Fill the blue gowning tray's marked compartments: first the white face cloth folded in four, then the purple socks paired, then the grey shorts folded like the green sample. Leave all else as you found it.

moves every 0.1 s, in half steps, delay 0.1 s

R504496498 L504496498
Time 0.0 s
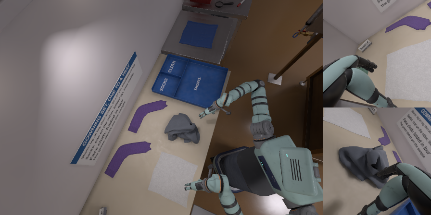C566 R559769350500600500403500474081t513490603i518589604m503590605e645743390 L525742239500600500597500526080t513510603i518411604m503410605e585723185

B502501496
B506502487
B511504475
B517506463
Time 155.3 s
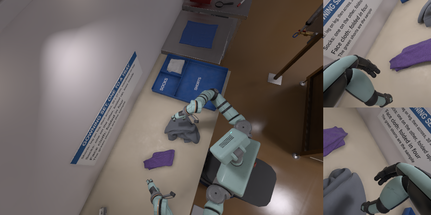C566 R508756339500600499400500494052t513507604i518572606m503571606e572756385 L466756235500600500568500427049t512491604i518430605m504430605e522735160

R493496481
R487498469m500501500
R480500459500498500500
R476500450t500499500e459502466
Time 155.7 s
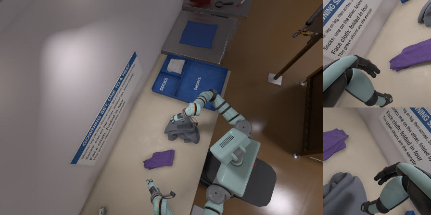C566 R504756332500600500400500494053t513507604i518572606m503572606e567754381 L466756235500600500568500427049t512491604i518430605m504430605e522735160

R473502444e454504460
R473502444501498502500i500501500m500501500
R473504444
R473506444t500499500
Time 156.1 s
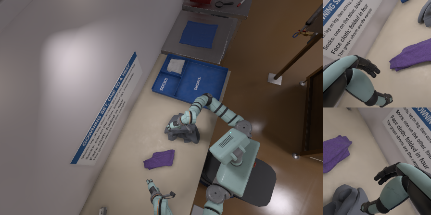C566 R497757320500600500400500492054t513506604i518573606m503573606e558753372 L466756235500600500568500427049t512491604i518430605m504430605e522735160

R474506446
R473508449500498500500t500499500i500501500m500501500e467512456
R473510449e466516452
R474512451499498503500t500499500
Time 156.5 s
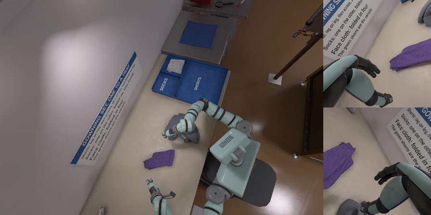C566 R491760308501600501400501492055t512506604i518573606m503573606e550754362 L466756235500600500568500427049t512491604i518430605m504430605e522735160

R472512451499498503500
R473510453t500499500i500501500m500501500
R475512454501498502500
R476514456t500499500
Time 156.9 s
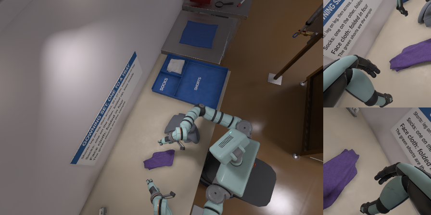C566 R484763297501600501400501490057t512505604i518574606m503574605e545755352 L466756235500600500568500427049t512491604i518430605m504430605e522735160

R475516457498498501500
R472518456
R471522454499498503500
R471528454
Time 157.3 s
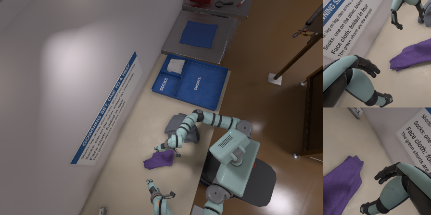C566 R477768287501600500401501489058t512504604i518574606m503574605e541757342 L466756235500600500568500427049t512491604i518430605m504430605e522735160

R469536455501496502500
R471540459
R474544466499498503500
R482546477
